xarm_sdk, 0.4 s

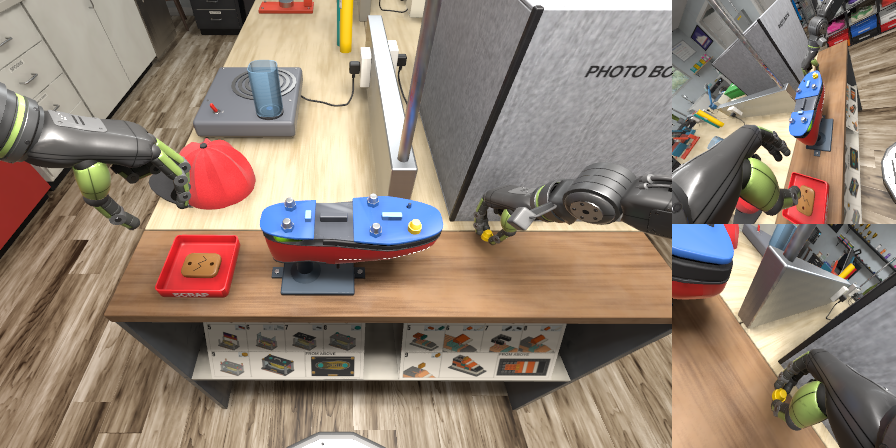R 501 -300 880, -1 -1 -100, 93 38 -1, 14, tips 15 32 124, 24 60 126, 6 61 125, -10 40 62, -22 40 56. L 376 222 1090, 1 -3 -100, -64 77 -3, 44, tips 15 -18 124, 24 -76 126, 6 -77 125, -10 -40 66, -22 -39 59. Base. Head 0 50. Camera 99 -1 1388, 64 0 -77, 0 -100 0
right.set_servo_cartesian([501.1, -299.5, 879.8, -179.3, 0.2, 112.3])
right.set_gripper_position(121)
right.move_thumb(15.4, 31.7, 124.1)
right.move_index(23.5, 59.6, 125.8)
right.move_middle(6.3, 61.2, 125.0)
right.move_ring(-9.6, 40.3, 62.3)
right.move_little(-21.7, 39.6, 56.3)
left.set_servo_cartesian([375.5, 222.1, 1089.7, -178.3, -0.6, -140.0])
left.set_gripper_position(388)
left.move_thumb(15.1, -17.7, 124.3)
left.move_index(23.9, -76.2, 125.7)
left.move_middle(6.0, -76.7, 125.2)
left.move_ring(-9.6, -39.9, 66.1)
left.move_little(-21.5, -38.8, 59.4)
base.move(0.0, 0.0, 0.0)
head.move(0.0, 50.0)

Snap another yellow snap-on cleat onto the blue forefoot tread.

right.set_servo_cartesian([489.4, -235.4, 967.6, -179.2, 0.3, 112.3])
right.set_gripper_position(0)
right.move_thumb(15.9, 35.4, 123.3)
right.move_index(23.1, 57.7, 125.3)
right.move_middle(6.3, 59.4, 124.4)
right.move_ring(-9.6, 39.9, 62.9)
right.move_little(-21.5, 39.6, 56.2)
left.set_servo_cartesian([375.4, 222.2, 1089.7, -178.2, -0.6, -140.0])
left.set_gripper_position(389)
left.move_thumb(15.2, -17.5, 124.3)
left.move_index(23.9, -76.3, 125.7)
left.move_middle(5.9, -76.8, 125.1)
left.move_ring(-9.6, -39.8, 65.5)
left.move_little(-21.4, -38.9, 59.5)
